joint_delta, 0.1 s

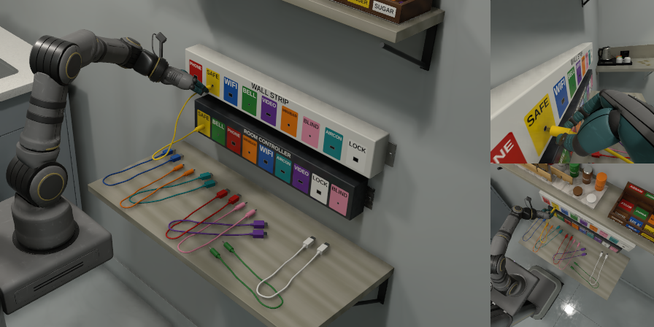R joints -2 13 21 104 106 -63 -10, 565 25 280, 78 -5 -62, -5 -100 1, 2, tips 14 28 105, 14 50 106, 6 37 55. Torso joints 575. Base. Camera -531 -1205 1139, 60 58 -55, 71 -70 3

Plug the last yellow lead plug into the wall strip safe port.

R500510498488496500499498t501507499i501493498m500500500 B500500500
